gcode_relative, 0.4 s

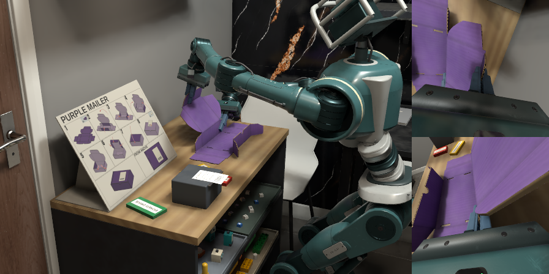R 558 -69 802, -10 80 -59, 99 9 -5, 3. L 629 42 939, 26 3 -97, 96 9 26, 2. Base. Camera -314 1514 1489, 47 -80 -37, -86 -51 -1

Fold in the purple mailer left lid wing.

T1 G91 G1 X0.0 Y0.0 Z0.0 A0.0 B0.0 C0.0 S0.0
T2 G91 G1 X28.5 Y3.4 Z-65.2 A0.9 B-6.6 C-0.3 S0.0
